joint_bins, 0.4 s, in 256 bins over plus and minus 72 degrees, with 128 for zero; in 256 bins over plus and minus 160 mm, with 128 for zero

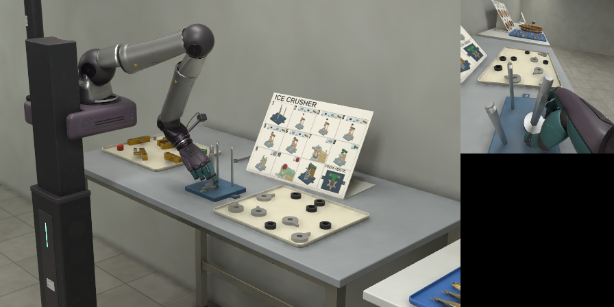R joints 62 74 28 130 38 -77 27, 316 -248 46, 41 -16 -90, -35 -94 1, 37, tips 15 11 124, 14 82 126, 7 44 65, -10 42 58, -22 41 53. Torso joints 861. Base. Camera -1142 -1862 813, 66 69 -30, 72 -69 0

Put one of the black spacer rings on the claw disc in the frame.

137 92 146 143 151 141 114 101 128 128 128 129 128 128 128 128 132 128 125 132 129 127 131 128 128 128 128
